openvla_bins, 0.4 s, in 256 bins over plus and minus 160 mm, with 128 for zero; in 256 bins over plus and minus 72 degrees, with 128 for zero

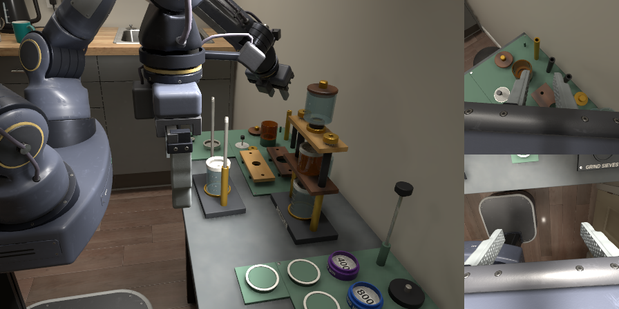R -70 20 447, -4 88 47, 22 47 -85, 110. L 128 -169 977, 35 35 87, 84 29 -46, 33. Base. Camera 503, 4 -88 -47

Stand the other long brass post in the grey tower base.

128 128 128 128 128 128 255 159 125 199 128 128 128 77 128 128 128
